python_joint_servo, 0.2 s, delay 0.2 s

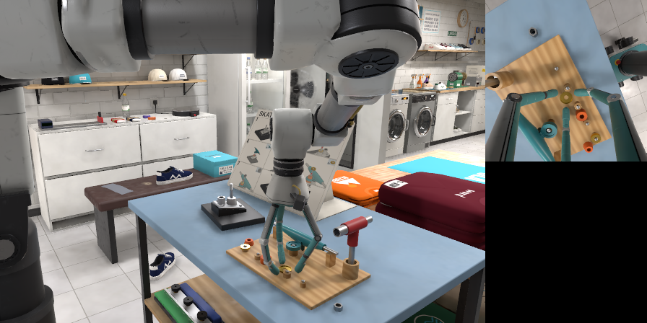R joints 95 37 -121 95 -89 62 111, 491 -132 21, 0 0 -100, -59 81 0, 39, tips 0 -26 200, 23 13 200, -23 13 200. Torso joints 441. Base. Camera 28 -695 437, 52 82 -25, 84 -54 0
arm.servo_j([1.659, 0.642, -2.107, 1.662, -1.547, 1.084, 1.933])
arm.gripper.move(0.039)
arm.move_thumb(0.000, -0.026, 0.200)
arm.move_index(0.023, 0.013, 0.200)
arm.move_middle(-0.023, 0.013, 0.200)
torso.move(0.441)
base.move(0.000, 0.000, 0.000)

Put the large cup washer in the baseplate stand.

arm.servo_j([1.659, 0.643, -2.107, 1.662, -1.549, 1.083, 1.933])
arm.gripper.move(0.014)
arm.move_thumb(0.000, -0.012, 0.199)
arm.move_index(0.010, 0.006, 0.200)
arm.move_middle(-0.010, 0.006, 0.200)
